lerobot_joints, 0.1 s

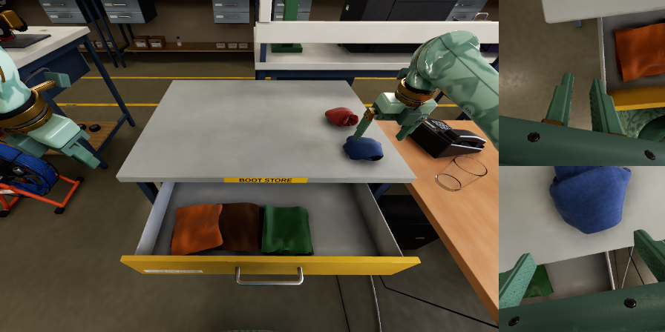R joints 82 47 -52 80 115 -129 71, 606 -363 919, 11 0 -99, -1 -100 0, 110. L joints 81 70 -51 120 130 -128 72, 469 346 965, 18 1 -98, -33 -94 -7, 20. Torso joints 229. Base. Head 0 49. Camera 193 0 1260, 66 0 -75, 0 -100 0
{"right_j1.pos": 82.3, "right_j2.pos": 47.1, "right_j3.pos": -52.3, "right_j4.pos": 79.7, "right_j5.pos": 115.1, "right_j6.pos": -128.9, "right_j7.pos": 71.3, "right_grip.pos": 100, "left_j1.pos": 80.6, "left_j2.pos": 69.7, "left_j3.pos": -51.2, "left_j4.pos": 119.8, "left_j5.pos": 130.0, "left_j6.pos": -128.3, "left_j7.pos": 71.7, "left_grip.pos": 18, "t1.pos": 229.5, "forward.pos": 0.0, "left.pos": 0.0, "turn_left.pos": 0.0, "pan.pos": 0.0, "tilt.pos": 48.7}

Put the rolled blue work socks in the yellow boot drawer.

{"right_j1.pos": 81.9, "right_j2.pos": 42.8, "right_j3.pos": -51.5, "right_j4.pos": 69.9, "right_j5.pos": 110.2, "right_j6.pos": -127.0, "right_j7.pos": 65.1, "right_grip.pos": 100, "left_j1.pos": 80.6, "left_j2.pos": 69.7, "left_j3.pos": -51.2, "left_j4.pos": 119.7, "left_j5.pos": 130.0, "left_j6.pos": -128.3, "left_j7.pos": 71.7, "left_grip.pos": 18, "t1.pos": 229.5, "forward.pos": 0.1, "left.pos": 0.0, "turn_left.pos": 0.0, "pan.pos": 0.0, "tilt.pos": 48.6}
